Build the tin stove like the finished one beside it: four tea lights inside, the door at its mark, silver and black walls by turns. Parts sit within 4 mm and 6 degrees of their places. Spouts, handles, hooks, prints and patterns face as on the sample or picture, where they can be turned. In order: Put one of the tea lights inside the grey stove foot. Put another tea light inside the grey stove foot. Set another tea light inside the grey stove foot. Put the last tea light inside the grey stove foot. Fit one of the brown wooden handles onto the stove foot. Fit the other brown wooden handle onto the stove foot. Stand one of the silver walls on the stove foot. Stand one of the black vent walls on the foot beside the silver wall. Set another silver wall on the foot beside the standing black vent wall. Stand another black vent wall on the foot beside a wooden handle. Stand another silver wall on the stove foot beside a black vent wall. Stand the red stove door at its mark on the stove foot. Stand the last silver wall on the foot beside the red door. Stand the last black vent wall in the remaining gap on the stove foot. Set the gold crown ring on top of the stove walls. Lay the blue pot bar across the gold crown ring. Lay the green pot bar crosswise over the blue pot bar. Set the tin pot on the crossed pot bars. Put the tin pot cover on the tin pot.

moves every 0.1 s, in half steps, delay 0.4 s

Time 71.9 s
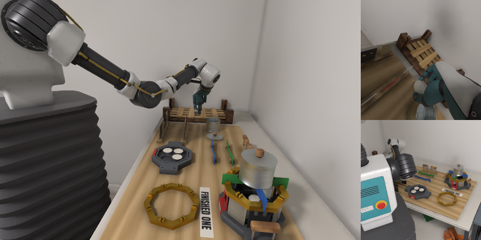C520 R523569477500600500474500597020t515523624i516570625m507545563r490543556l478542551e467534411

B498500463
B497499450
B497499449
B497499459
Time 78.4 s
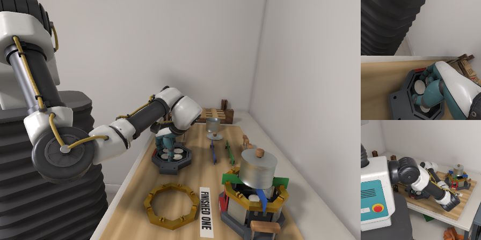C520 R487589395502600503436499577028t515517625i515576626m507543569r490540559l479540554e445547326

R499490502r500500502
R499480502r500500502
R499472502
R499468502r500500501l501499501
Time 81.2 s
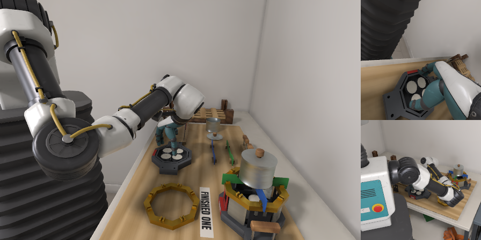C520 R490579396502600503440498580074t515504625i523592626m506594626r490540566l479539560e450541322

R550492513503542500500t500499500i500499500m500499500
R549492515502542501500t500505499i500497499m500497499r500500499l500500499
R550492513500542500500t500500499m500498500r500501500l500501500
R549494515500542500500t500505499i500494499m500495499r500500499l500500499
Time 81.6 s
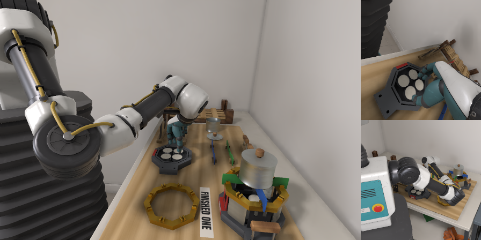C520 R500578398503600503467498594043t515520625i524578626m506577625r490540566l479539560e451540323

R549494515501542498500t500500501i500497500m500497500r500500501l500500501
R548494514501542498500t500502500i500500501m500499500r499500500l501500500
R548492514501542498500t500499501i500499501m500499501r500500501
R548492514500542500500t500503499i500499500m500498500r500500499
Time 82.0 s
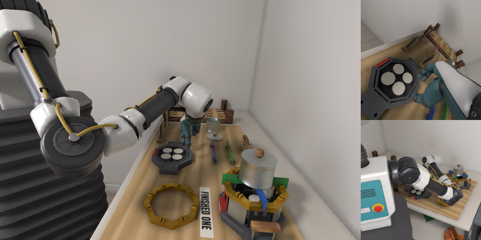C520 R508577400503600503491497600036t515523624i524574625m506574625r490540566l479539559e451542325

R548494514500542500500t500499500m500499500r501500500
R549492515500542500500r500500501
R549492515500542500500m500501500r500500501
R549492515500542500500
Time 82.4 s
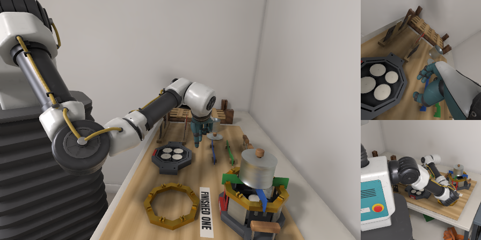C520 R518577403504600503519496598032t515524624i524572626m506571625r490540566l479539559e451545331

R548492514500542497500
R548492514500542497500
R548492514501542498500
R548492514500542500500
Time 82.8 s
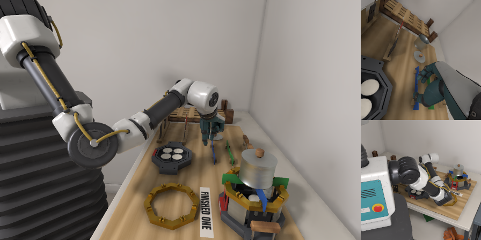C520 R528576405503600502546496589032t515524624i524570625m506570625r490540566l479539559e452549341

R549492512500542500500
R548492514500542500500
R548492514500542500500
R548492514498542499500
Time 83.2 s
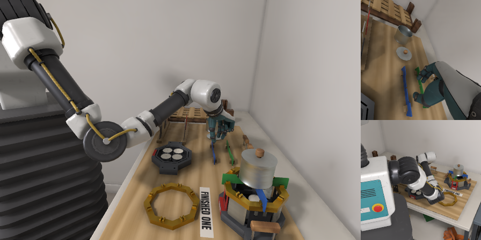C520 R539575408504600502572496569032t515523624i524570625m506571625r490540567l479539559e454552355

R549492512500542497500
R548492514501542498500
R548490514501542498500
R548490514500542500500
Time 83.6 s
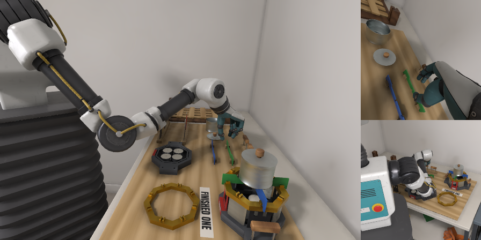C520 R548574410503600501587497549032t515523624i524570625m506571625r490540567l479539559e456551365

R549492512500542500500
R544494511500540500500
R536500509500532500500
R525508507500524497500
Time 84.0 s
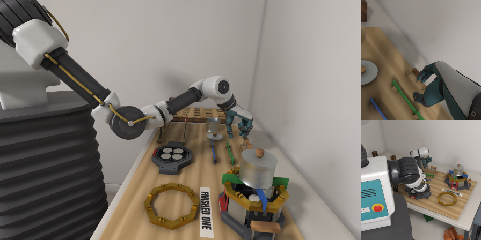C520 R558573412504600501597496523032t515523624i524570625m506571625r490540567l479539559e461547377

R512524504
R502534501
R497526500500500500500
R496510499
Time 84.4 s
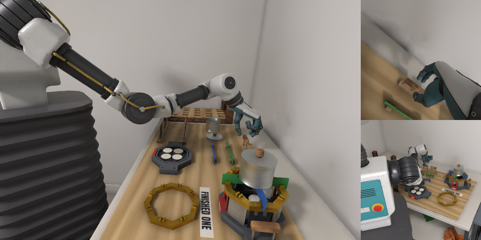C520 R567573414503600500600497497032t515523624i524570625m506571625r490540567l479539559e466538387

R497498500
hold
hold
R495494496t500505500i500496500m500495500
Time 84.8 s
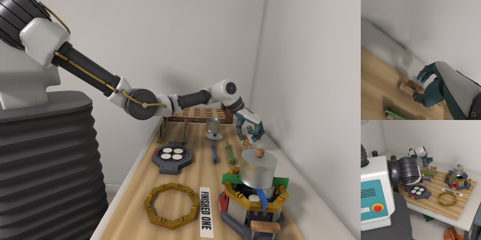C520 R569579415504600500600496492032t515523624i524570625m506571625r490540567l479539559e467537389

R494496495
Ri500496500m500495500
R496496499t500504500i500496500m500495500
Ri500496500m500495500
Rt500504500i500496500m500495500
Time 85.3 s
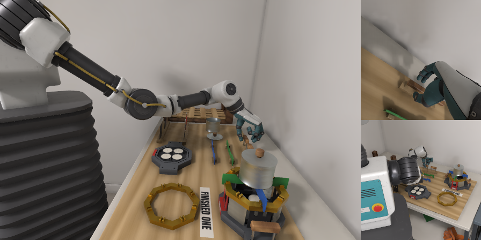C520 R569579415504600500600496492030t515524624i524569625m506570625r490540567l479539559e467537389

Rt500504500i500496500m500495500
Rt500504500i500496500m500495500
Rt500504500i500496500m500495500
Rt500499500i500495500m500500499
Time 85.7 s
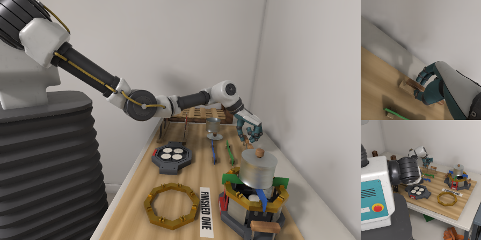C520 R569579414504600500600496492018t515530624i524564625m506563625r490540567l479539559e467538389

Rt500502499i500499500m500498499
Rt500510497i499498499m500495498r500500498l500500499
R497490500t501518495i499495498m500492497r500500497l500500497
R497482500t502522492i498491496m499490495
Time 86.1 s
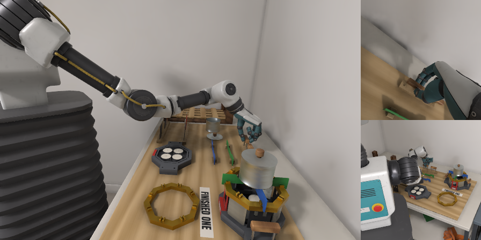C520 R569579414504600500600496492012t515532625i524559625m506558626r490540567l479539559e467538389

R497472500t502520493m499489495r500500497l500500497
R496466499t502520493r500500497
R492458501r500500497l501501498
R486456502r500500497l501501498
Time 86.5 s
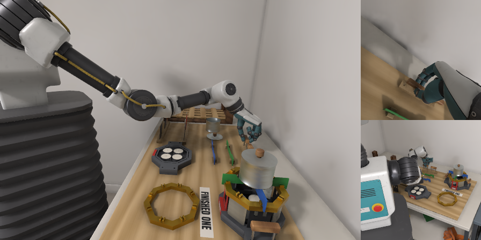C520 R569579414503600500600497492010t515533624i524559625m506558626r490540565l479539558e467537389

R480466503500492500500
R475480503500484500500r500500497l500500498
R462490504498472499500
R447494507498466499500
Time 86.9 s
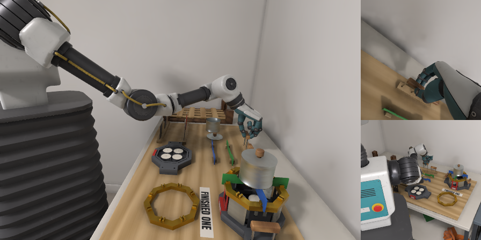C520 R568573414504600500600496492009t515534624i523558625m506557625r491540561l479540555e467537388

R436496509500460500500i499491497r499501499l500501499
R433494509500460500500
R431496508500458500500
R434496508500458500500m499489495r500501499l500501499
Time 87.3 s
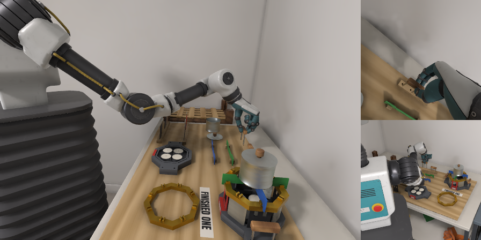C520 R563569415504600500600496505009t515534624i523558625m506557625r491540558l479540552e463543384

R434496508499458502500
R434494508499458502500
R431496508499458502500t501520493r500502499
R433496509500460500500
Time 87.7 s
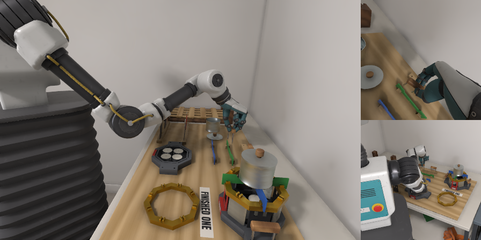C520 R552569416505600500596495528009t515534624i524558625m506557626r490541557l479541552e457549378

R433496509500460500500
R433494509500460500500
R434496508500458500500
R434496508500458500500
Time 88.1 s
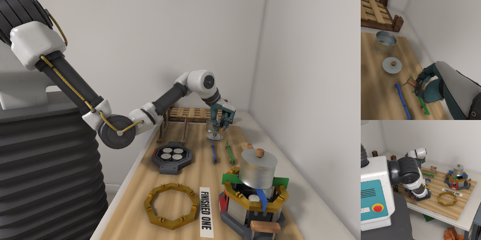C520 R539569418504600501584496554009t515534624i524558625m505557625r490542556l478542551e452553371

R434496508499458502500
R433496509499460502500
R433496509500460500500
R433496509500460500500
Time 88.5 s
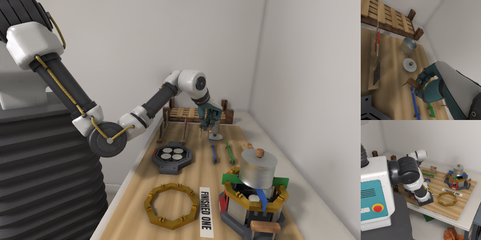C520 R526568419505600502567496575009t515534624i524558625m505557625r490543556l478542551e448556364

R436496509500458500500
R436496509499458502500
R447496507499462502500
R457500507499468502500
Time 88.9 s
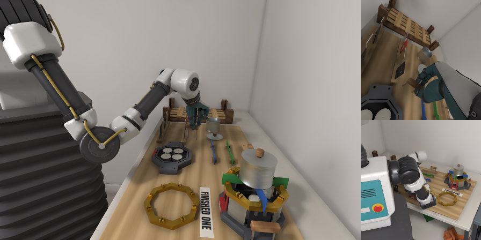C520 R512568421504600502540496591009t515534624i524558625m505557625r490543556l478542551e444558358

R471512505500480500500
R479522504
R488518503
R493508502
